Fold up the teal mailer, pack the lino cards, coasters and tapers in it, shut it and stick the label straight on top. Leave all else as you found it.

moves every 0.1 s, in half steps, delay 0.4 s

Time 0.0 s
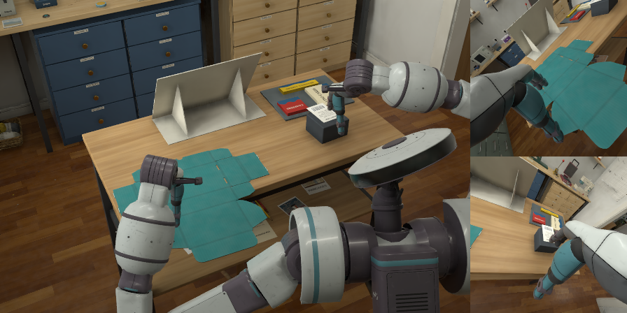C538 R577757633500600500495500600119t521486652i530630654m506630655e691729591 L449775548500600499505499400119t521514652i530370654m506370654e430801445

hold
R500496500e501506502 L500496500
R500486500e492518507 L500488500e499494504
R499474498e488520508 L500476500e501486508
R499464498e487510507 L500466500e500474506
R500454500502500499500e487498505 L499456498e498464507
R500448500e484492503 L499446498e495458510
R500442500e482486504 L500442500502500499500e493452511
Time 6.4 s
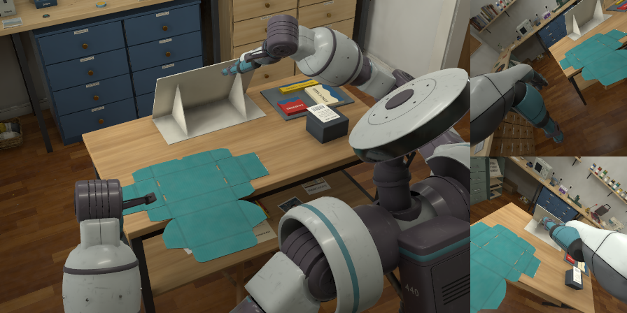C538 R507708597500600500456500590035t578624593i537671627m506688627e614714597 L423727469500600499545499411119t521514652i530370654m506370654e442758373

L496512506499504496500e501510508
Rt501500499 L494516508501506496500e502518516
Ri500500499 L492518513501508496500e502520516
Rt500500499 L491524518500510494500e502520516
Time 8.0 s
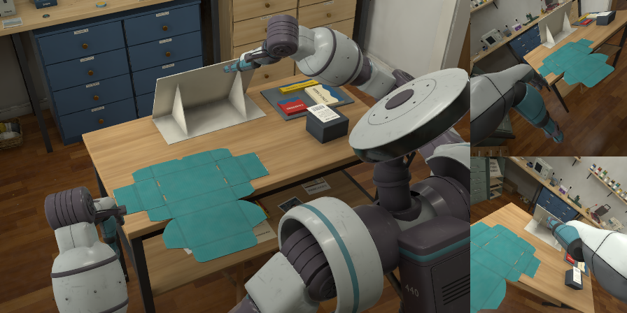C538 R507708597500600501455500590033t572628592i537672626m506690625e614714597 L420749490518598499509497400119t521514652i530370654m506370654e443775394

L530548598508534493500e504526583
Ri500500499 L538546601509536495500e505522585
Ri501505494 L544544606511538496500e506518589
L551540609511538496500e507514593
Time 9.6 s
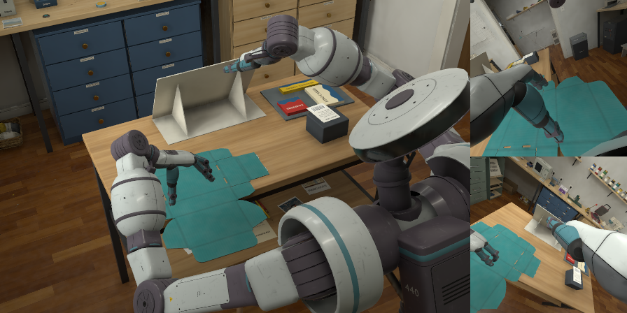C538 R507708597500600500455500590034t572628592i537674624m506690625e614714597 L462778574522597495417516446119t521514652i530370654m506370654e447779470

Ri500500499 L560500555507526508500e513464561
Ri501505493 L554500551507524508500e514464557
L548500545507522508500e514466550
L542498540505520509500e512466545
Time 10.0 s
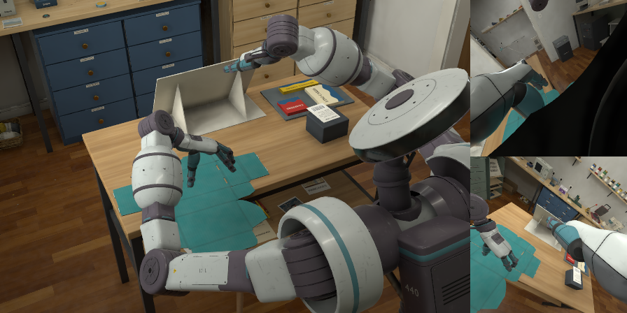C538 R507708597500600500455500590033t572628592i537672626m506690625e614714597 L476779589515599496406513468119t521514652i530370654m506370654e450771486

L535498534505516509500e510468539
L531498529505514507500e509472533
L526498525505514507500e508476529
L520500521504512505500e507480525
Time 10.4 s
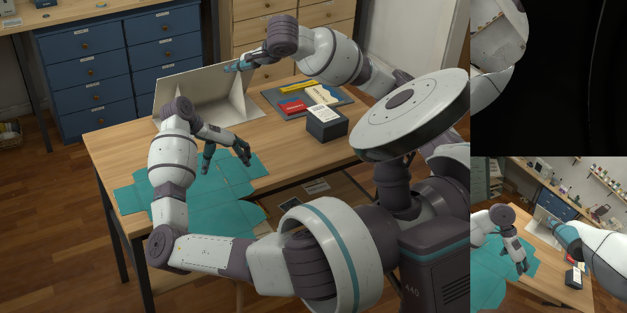C538 R507708597500600501455500590034t572628592i537673625m506690625e614714597 L486779599509600497401508485119t521514652i530370654m506370654e452763497

L516500516501508504500e507484519
L512498511501506504500e505484513
L509498507
L503500503501502502500
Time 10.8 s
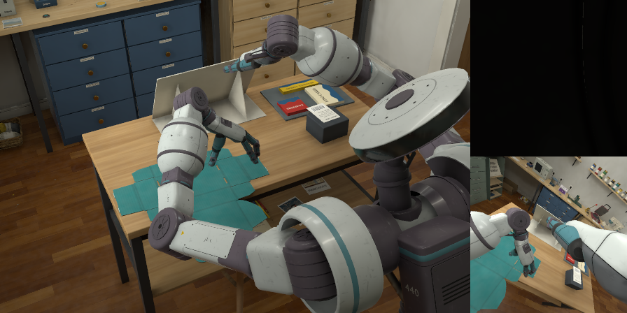C538 R507708597500600500455500590034t572628592i537674624m506690625e614714598 L491779605503600499400503495119t521514652i530370654m506370654e454758504

hold
hold
R538522512500490500500e561508504 L501502502
R576546524501480502500e613530503 L503504501501502497500
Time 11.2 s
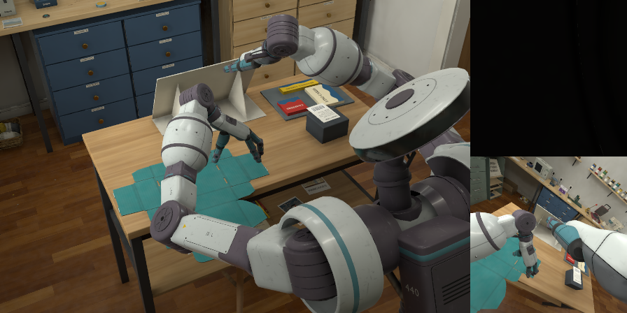C538 R507708597500600500455500590034t572628592i537674624m506690625e614714597 L493779607501600500400501499119t521514652i530370654m506370654e455756506

R599556533501476502500e632548496 L505508502
R599556533499474503500e631552486 L505510502
R594556531499474503500e632550477 L500512500
R590556528499476503500e629546469 L497512499
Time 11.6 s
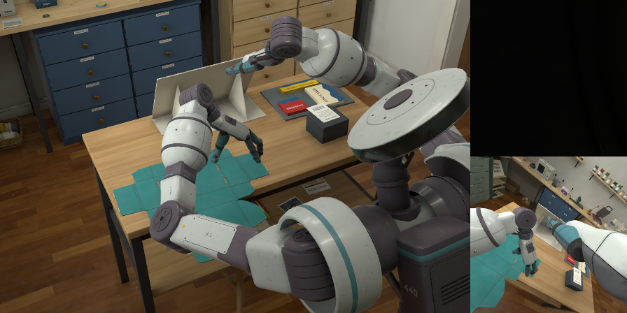C538 R514713600500600501449499586034t573628592i537674624m506690625e626716598 L493779607502600500400502499119t521514652i530370654m506370654e455756506

R590556528501476502500e627540464 L497512499
R592556531501476502500e625532456 L500510500
R594556531499476503500 L503510501
R594554531499476503500 L501508502
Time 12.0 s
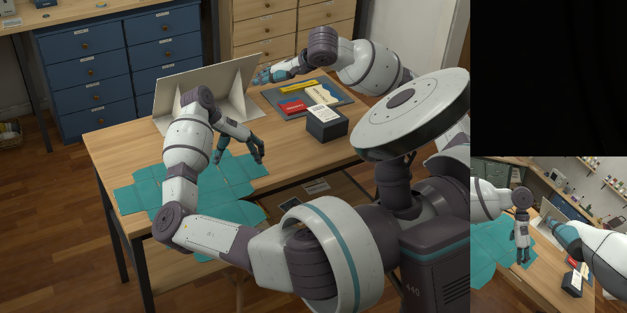C538 R534725606498600501434498575034t573628592i537674624m506690625e653727594 L493781607502600500400502500119t521514652i530370654m506370654e456757506

R592556531498476501500 L500514500
R591556529498476501500 L500512500
R589556530501476502500 L500510500
R592556531501476502500 L500512500
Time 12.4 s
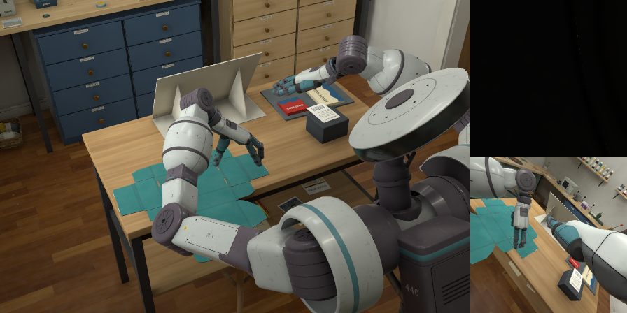C538 R553737613497600502421496561034t573628592i537674624m506690625e679732584 L494784607502600500400502500119t521514652i530370654m506370654e456758506

R592554531499476503500 L500512500
R592554531499476503500e572476445 L500512500
R591556529501476502500 L500510500
R591556529500476500500 L499512498
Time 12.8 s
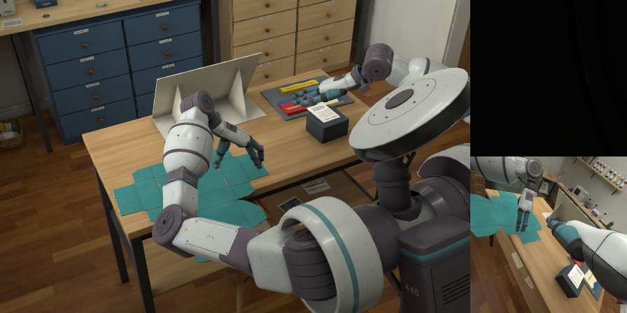C538 R572749620496600502411495545034t573628592i537674624m506690625e700733571 L494786607502600501400502500119t521514652i530370654m506370654e456759505

R592556531500476500500 L500510500
R590556532500476500500 L500512500
R590556532500476500500 L500512500
R589556530500476500500 L500512500
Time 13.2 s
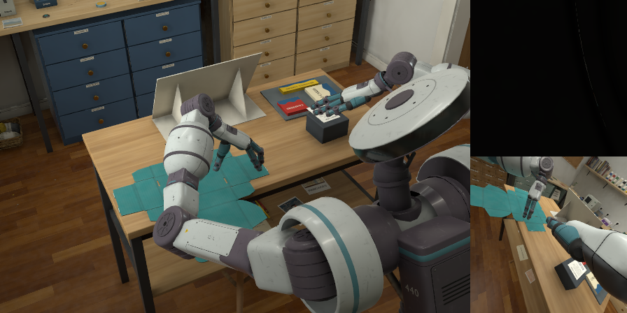C538 R592760626494600501404494528034t573628592i537674624m506690625e714728560 L494788607502600501400502500119t521514652i530370654m506370654e457760505

R592554531500476500500 L498512501
R592556531500474500500 L500512500
R589556530500474500500 L500512500
R589556530500476500500e496510501 L500510500
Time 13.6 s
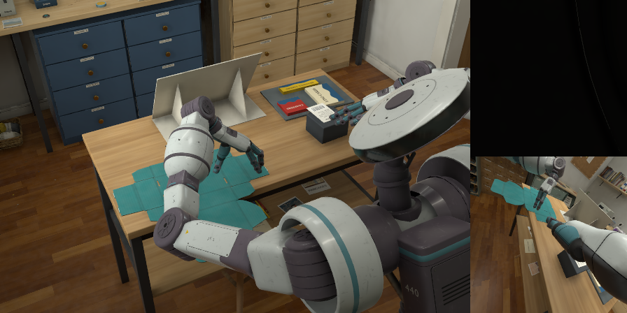C538 R611772633493600500401493510034t573628592i537674624m506690625e720726554 L494791607502600500400502500119t521514652i530370654m506370654e457761505

R589556530500476500500e491516505 L498510501
R584552528500476500500e485520512 L500510500
R553536517499484498500 L500508500
hold
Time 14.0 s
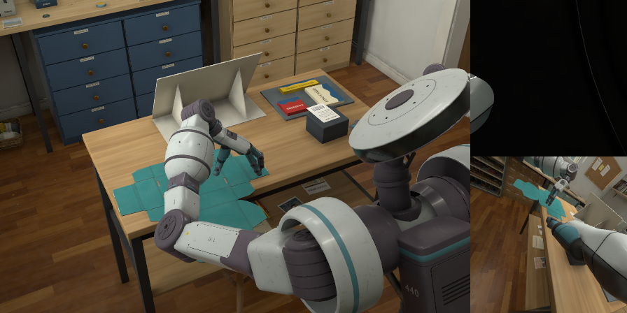C538 R631784639491600499401491491034t573628592i537674624m506690625e720727552 L493793607502600500400502500119t521514652i530370654m506370654e457762504

R498502501501500496500
hold
hold
R500500500
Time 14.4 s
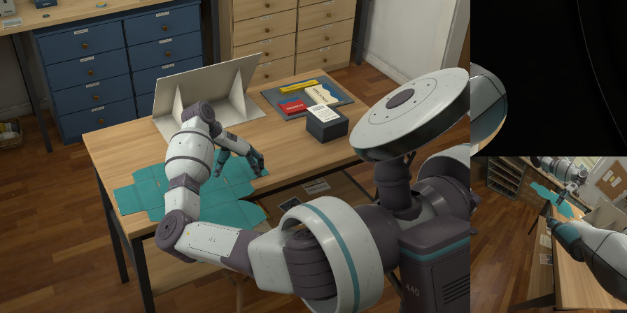C538 R642791643490599498403490480034t573628592i537674624m506690625e719730554 L493795607502600500400502500119t521514652i530370654m506370654e458762504

L502508499
L501522497
L499532496
L498534494
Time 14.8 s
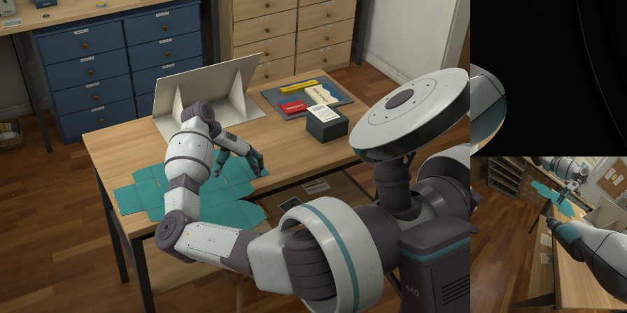C538 R642791643491600498402491480034t573628592i537674624m506690625e718730554 L493795607502600500400502500119t521514652i530370654m506370654e457762504

L499528496
L499522498
L500516500
L500518500
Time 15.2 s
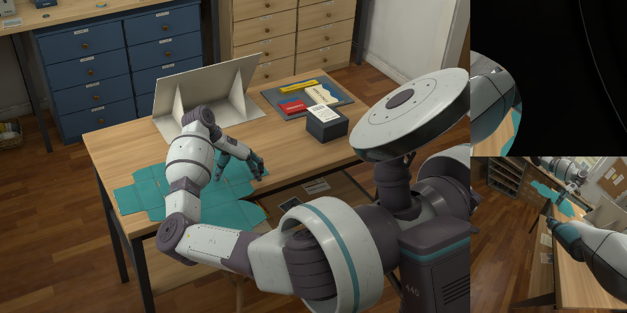C538 R642791643492600498402491480034t573628592i537674624m506690625e718730554 L493800606502600500400502500119t521514652i530370654m506370654e458765503

L500520500
hold
hold
L498518520498494501500
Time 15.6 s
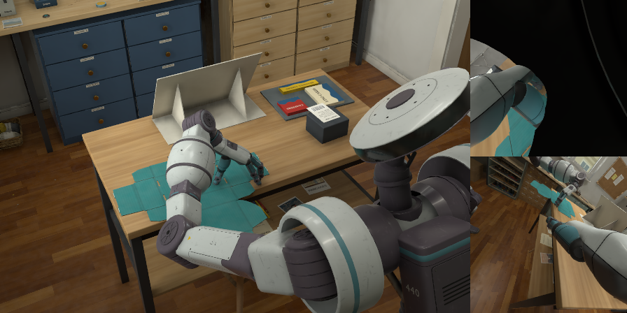C538 R642791643491600499402491480034t573628592i537674624m506690625e718730554 L493803606502600501400502500119t521515652i530370654m506370654e458766502

L496518554498480501500t500498501
L497518575499470498500
L499516577500464500500
L502516567500464500500t497495502m497502502
L500516559500462500500t497493502m497503502
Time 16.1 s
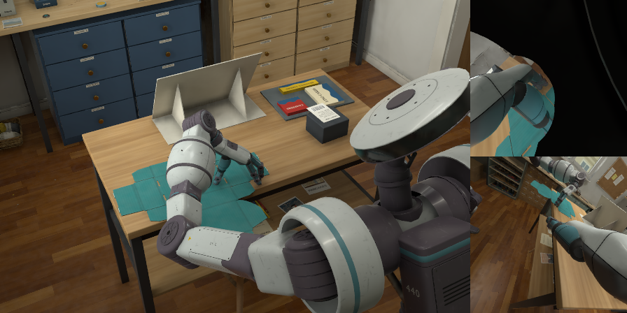C538 R642791643492600499402491480034t573628592i537674624m506690625e718730554 L493803609501600501400501496119t524516651i530370654m507368654e460765505

L499516551501462502500m496504502
L502516542501462502500t500492503
L507518525501460502500t501492503m495506502
L511518502501460502500t503492503m496506501
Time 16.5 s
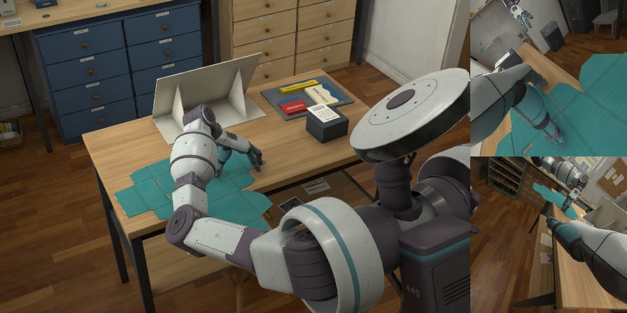C538 R642791643492600498402491480034t573628592i537674624m506690625e718730554 L494803623502600500404502472119t521518650i530370654m508367654e465763511

L516518486500460500500m496506501
L515518478500460500500t506494502
L513518476500460500500t508495503
L509518478499460498500t510495502m498506501
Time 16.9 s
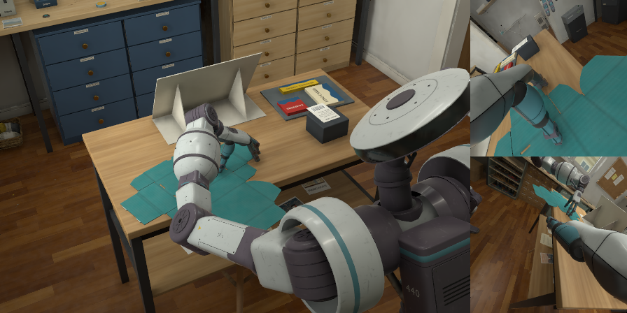C538 R642791643491600499402491480034t573628592i537674624m506690625e718730554 L495803630501600501415502448119t517514651i530370654m507368655e465766509

L503518484499460498500t511496502
L495518491499460498500t511496502m500505501
L489518498499460498500t510497502m500505501
L484518503499462498500t509497502m500505501
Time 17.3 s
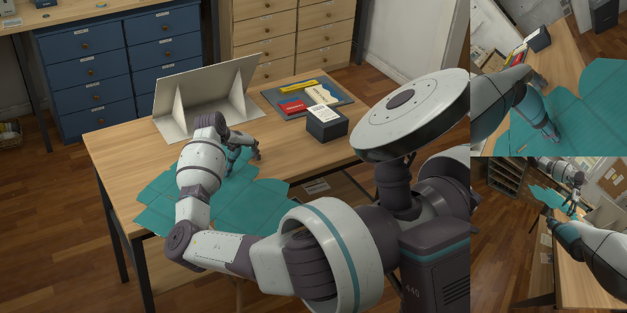C538 R642791643491600498402491480034t573628592i537674624m506690625e718730554 L498803626500600502432501427119t516512651i530370654m504369655e462772500

L480520503499462498500t508498501
L477520502499460498500m499503501
L474520499500460500500
L473520497500460500500t503498501
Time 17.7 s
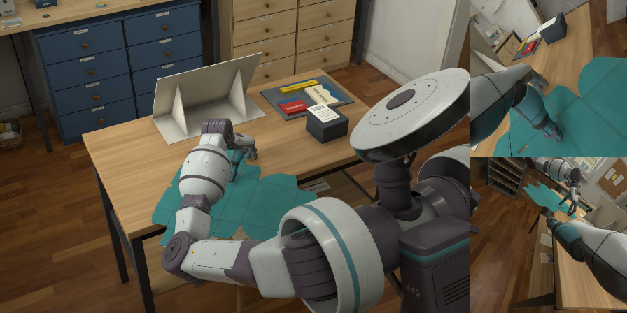C538 R642791643491600498402491480034t573628592i537674624m506690625e718730554 L497803625500600501454501411119t522512652i530370654m505371655e461776496

L478518497500468500500t502498500m499502500
L487518498t500498500m499501500
Lt499498500m498501500
Lt498499501
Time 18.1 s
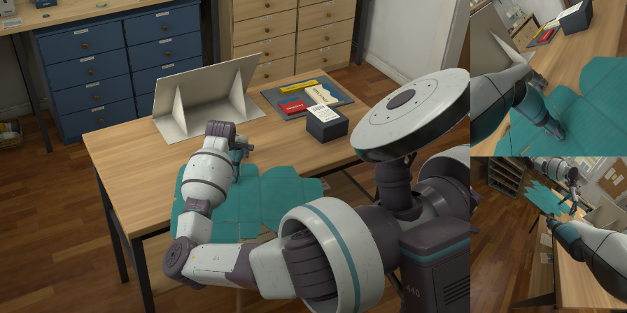C538 R642791643491600498402491480034t573628592i537674624m506690625e718730554 L493803625500600501478501402119t527513652i530370654m506371655e462779493

Lt500499501m498500500
R485514488500498500500 L493518498t499500501
R464540464499494503500 Lt497499500m498500500
R447560445497492503500 Lt496499500m498499501
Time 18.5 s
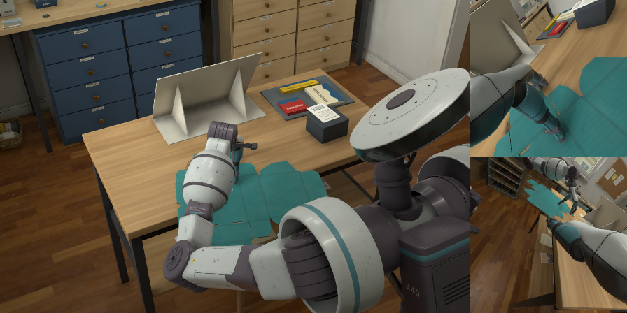C538 R642791643491600498402491480034t573628592i537674624m506690625e718730554 L492803625500600501488501401119t526513652i530370654m506372654e462779492

R443564440498490505500 Lt495499500
R441562440499490504500 Lt495499500
R441564440498490505500 Lt494499500
R443564440498490505500 L494518500500498500500m498499500
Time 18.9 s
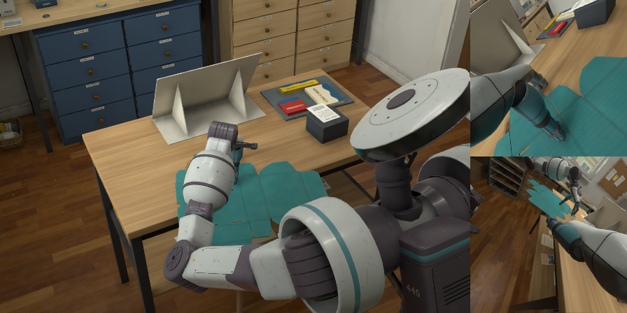C538 R638796638491600498403490478034t573628592i537674624m506690625e719732552 L492803625500600501488501401119t525514652i530370654m506371654e462779493

R443564440498490505500e495522498 Lt494499500
R443564440498490505500 Lt494498500
R441562440498490507500 Lm499499500
R433550449499492504500
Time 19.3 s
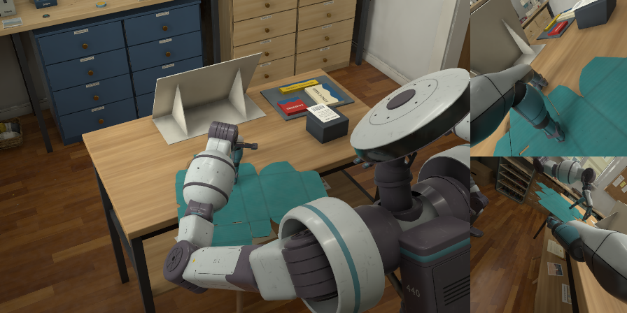C538 R625810624488599496405487471034t573628592i537674624m506690625e719737551 L492803625500600501489501401119t524514652i530370654m506370655e462779492

R416526466
R402508481 Lm500499500
R395502486e453542529
R418478491e467520526
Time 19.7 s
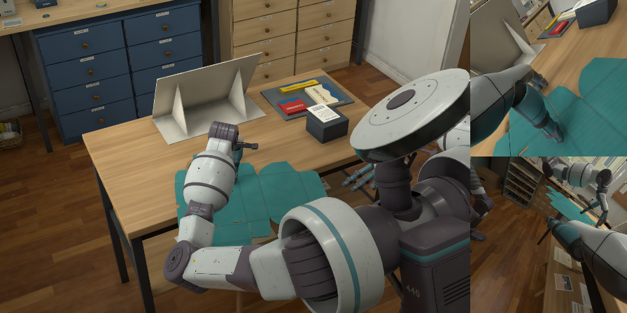C538 R613823611485599494408484464034t573628592i537674624m506690625e716744550 L492803625500600501490501401119t521514652i530370654m505370654e462780492

R458436496e493488515
R485404501e510464509
R490396501499500503500 Lt498496501
R483402500
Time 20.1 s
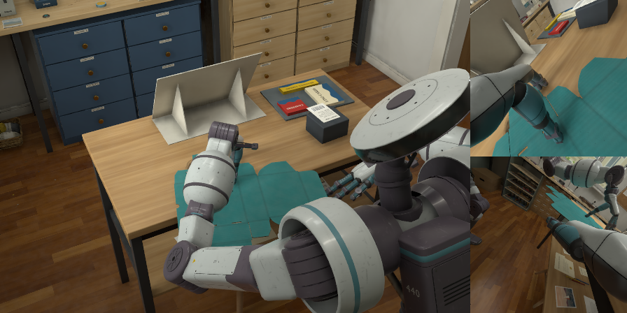C538 R593825606485599494408484463034t573628592i537674624m506690625e708752556 L491803625500600501490501401119t521514652i530370654m505370654e462780492

R472404499 Lm500500501
R463406498 Lt499496501
R454410495
R447414495m500500499e469494532 Lt499496501
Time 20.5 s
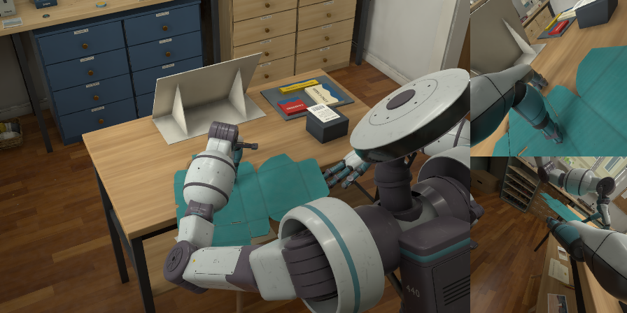C538 R589805605484599494408483463034t573628592i537674624m506690626e709745558 L491803625500600501490501401119t520514651i530370654m505369654e462780492

R439418494e460496537
R432424494m500501498e453500540 Lt500495501
R427430492e445506543 Lm499501500
R421436492m500503498e438508545
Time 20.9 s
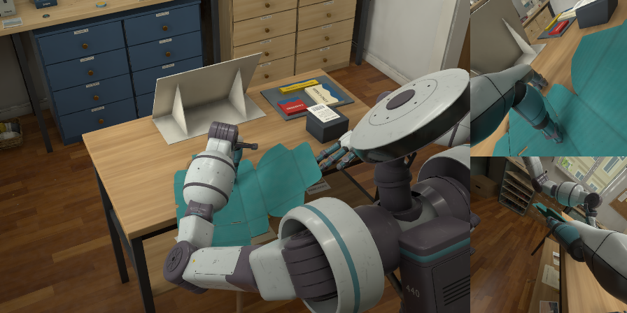C538 R581785604485599494408483463033t573628592i537674624m506689627e705743563 L491803625500600501490501401119t520514652i530370654m506369655e462780492

R416442491e429508546 Lt500494502
Re460502525 Lt501493502
R519512506
R574544512m499499500 Lt500492502
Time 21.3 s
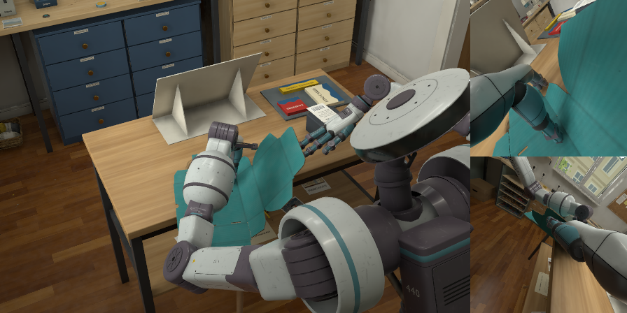C538 R567769602485599494408484464033t573628592i537674624m506688627e693743572 L491803625500600501490501401119t521514651i530370654m506369655e462780492

R594552514m499499500
R590552515m499501498 Lt499493501
R584554515m500503496 Lt500494501m501502501
R584554515e559476456
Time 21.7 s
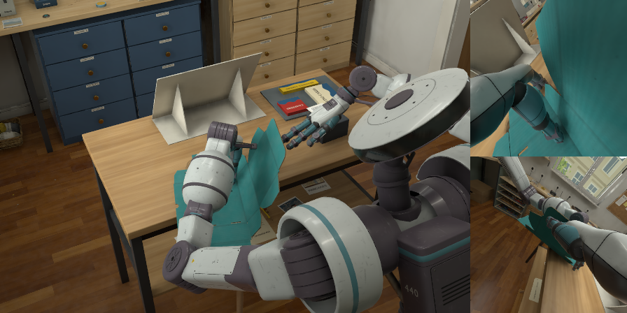C538 R562765602485599494408483464034t573628592i537674624m507690626e694743572 L491803625500600501489501401119t522514652i530370654m506369654e462779492

R584554515e554468460 Lt500494501m501503501
R586554514m500501500
R586556514m500500501 Lt500495501
R584550521m500499502 Lt500495501
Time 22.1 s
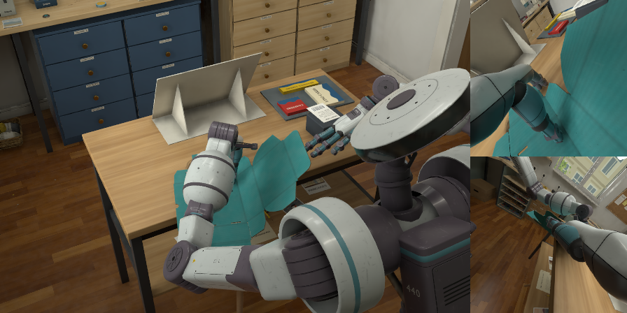C538 R582776604484598494409483463034t573628592i537674624m506690625e708739561 L491803625500600501490501401119t521514651i530370654m505369654e462780492

R580536533501502497500 Lm500504501
R576520547501506496500m500499501
R574508561500510494500
R575502569502512493500
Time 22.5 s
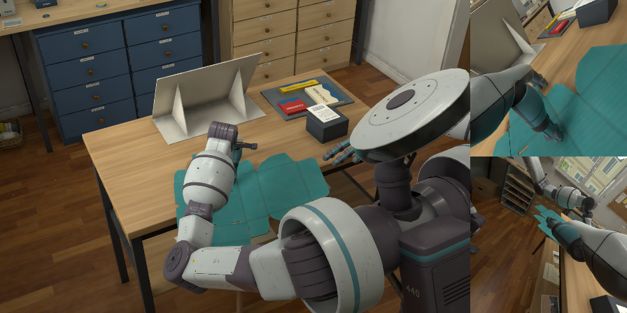C538 R600788607484598494409482463034t573628592i537674624m506691625e718733553 L491803625500600501490501401119t522513651i530370654m506368654e462779492

R575500569502512493500e506482498 Lm500505501
R573500568502512493500e503486501
R573500570502512493500e499492504
R573500570502512493500
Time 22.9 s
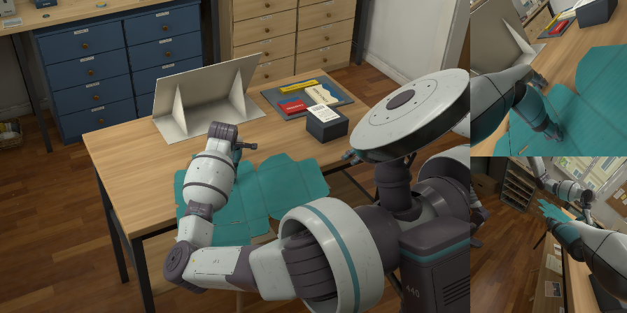C538 R617791618485599495407485468033t573628592i537674624m506690626e721729551 L491803625500600501489501401119t522513651i530370654m506369654e462779492

R573498570502512493500
R557500554502508493500 Lm501505501
R526502527 Lt500495501
R503502508 Lm501505501
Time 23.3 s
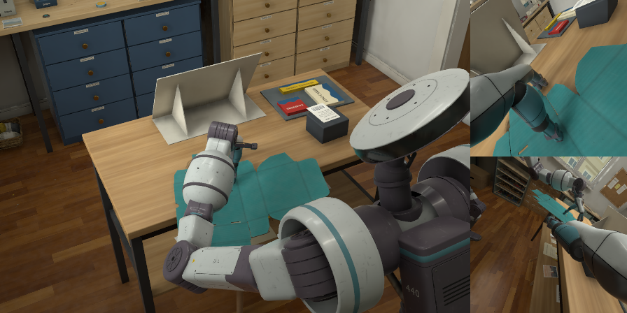C538 R633790632489599497404488476034t573628592i537674624m506690626e721727551 L491803625500600501489501401119t522513652i530370654m505369654e462780493

hold
Lm501506501
hold
Lm500506501
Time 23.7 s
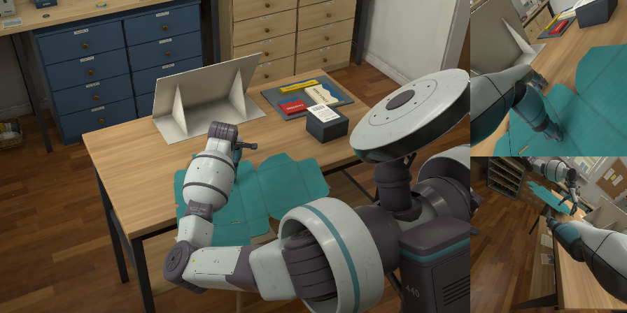C538 R643790641491600498402491481034t573628592i537674624m506690626e720728552 L491803625499600501490501401119t522513652i530370654m506369654e462780492

R498504505
hold
hold
hold
hold
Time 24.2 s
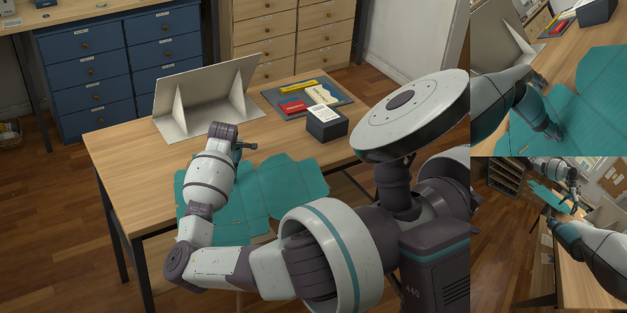C538 R643790641492600498402492481034t573628592i537674624m506690626e720728553 L491803625500600501490501401119t522512652i530370654m506370654e462780493

hold
hold
hold
hold
Lm500504501
hold
hold
hold
hold
hold
hold
hold
Lt501495501
hold
hold
hold
Lm500504501
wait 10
Lm500503501
hold
hold
L494518502500494500500
L484520502500480500500
L471520502500466500500
L466520501500460500500t501495501
